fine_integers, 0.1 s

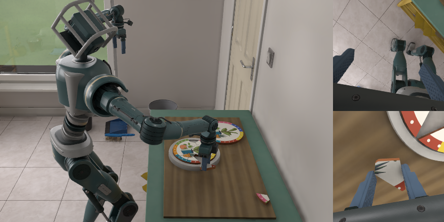R 391 -491 81, 0 -1 -100, 79 61 0, 43. L 329 301 399, 0 -1 -100, 0 -100 1, 110. Base. Camera -418 -1526 1033, 45 77 -47, 87 -50 1
39142,-49113,8124,13852,28154,-96,4329,32893,30063,39882,31337,-15,27,11000,0,0,0

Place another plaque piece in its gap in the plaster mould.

40231,-45737,8124,19412,24669,-106,3543,32886,30054,39859,31333,-16,27,11000,-1,-2,-1
